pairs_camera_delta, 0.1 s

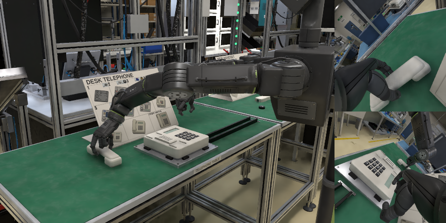R 82 13 1334, -1 96 29, -65 21 -73, 32, tips 13 9 91, 13 70 92, 5 36 62, -8 34 55, -18 33 50. L -237 142 1152, -1 96 29, 75 -19 64, 43, tips 13 -11 105, 20 -67 105, 5 -67 105, -8 -34 56, -18 -33 50. Base. Camera 506, 0 -96 -29

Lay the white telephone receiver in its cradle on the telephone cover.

R: grip=+1 thumb thumb_x=+0 thumb_y=+0 thumb_z=+1 index index_x=+0 index_y=+0 index_z=+0 middle middle_x=+0 middle_y=-1 middle_z=-1 ring ring_x=-1 ring_y=+0 ring_z=-1 little little_x=+0 little_y=+0 little_z=+0 | L: grip=-20 thumb thumb_x=+0 thumb_y=-4 thumb_z=+0 index index_x=+0 index_y=+6 index_z=+0 middle middle_x=+0 middle_y=+6 middle_z=+0 ring ring_x=+0 ring_y=+0 ring_z=+0 little little_x=-1 little_y=+0 little_z=+0 | base forward=+0 left=+0 turn_left=+0.0
